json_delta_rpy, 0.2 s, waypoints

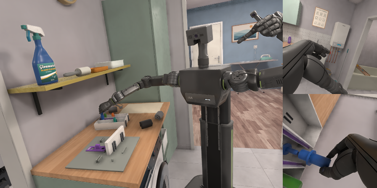R 447 -684 112, 14 -80 -58, 98 18 -2, 11, tips 14 21 105, 13 52 106, 6 37 57, -8 35 50, -18 34 45. L 412 328 543, 74 -54 -40, -67 -66 -34, 81, tips 13 10 103, 18 -89 104, 3 -89 105, -11 -90 102, -24 -88 86. Base. Camera 1039 483 521, -65 -72 -23, -72 69 -12

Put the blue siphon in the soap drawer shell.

{"right": {"position": {"x": -0.3, "y": -0.8, "z": -32.9}, "rotation": {"roll": -0.4, "pitch": 0.4, "yaw": 0.0}, "grip": 0.00, "thumb": {"thumb_x": 0.9, "thumb_y": 7.2, "thumb_z": -1.9}, "index": {"index_x": 0.5, "index_y": -6.0, "index_z": -1.5}, "middle": {"middle_x": 0.0, "middle_y": 0.0, "middle_z": -0.2}, "ring": {"ring_x": -0.2, "ring_y": -0.7, "ring_z": 0.6}, "little": {"little_x": 0.3, "little_y": 0.0, "little_z": -0.1}}, "left": {"position": {"x": 0.0, "y": 0.3, "z": 0.0}, "rotation": {"roll": 0.0, "pitch": -0.1, "yaw": 0.0}}, "base": {"forward": 0.2, "left": 0.0, "turn_left": 0.0}}
